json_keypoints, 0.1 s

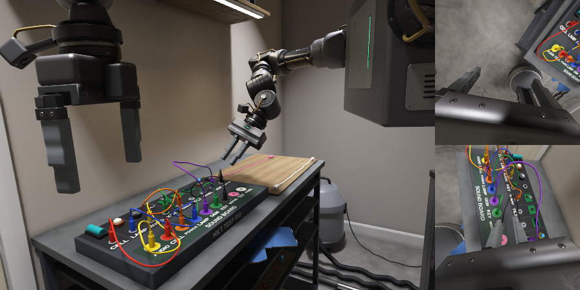R 457 -116 164, 53 45 -72, 85 -35 41, 22. L 490 400 285, 0 0 -100, 0 -100 0, 110. Base. Camera 276 676 364, 26 -95 -19, -97 -25 -5
{"right": {"points": [393.6, -170.0, 250.3, 439.4, -109.0, 155.3, 475.1, -123.7, 172.4]}, "left": {"points": [490.2, 400.0, 404.6, 490.3, 334.9, 284.6, 490.2, 464.9, 284.6]}, "base": [0.0, 0.0, 0.000]}

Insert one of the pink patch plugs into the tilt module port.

{"right": {"points": [404.1, -214.3, 261.3, 449.3, -155.5, 164.6, 484.0, -158.2, 188.4]}, "left": {"points": [490.1, 400.3, 404.3, 490.2, 335.3, 284.3, 490.1, 465.3, 284.3]}}
